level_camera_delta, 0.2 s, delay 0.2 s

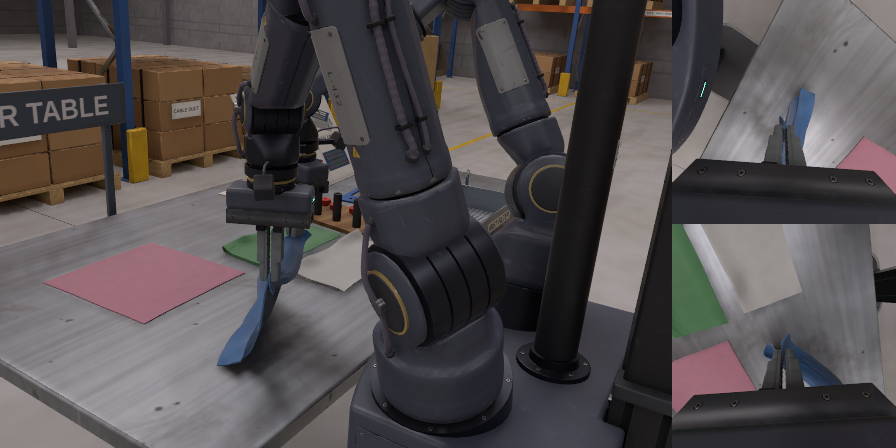R -51 362 1005, 0 100 0, 67 0 -74, 4. L -73 352 802, 1 100 0, -100 1 10, 4. Base. Camera 491, 2 33 94, 100 -5 0

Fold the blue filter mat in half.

R494464501500514500500 L470464504500514500496 B500500500
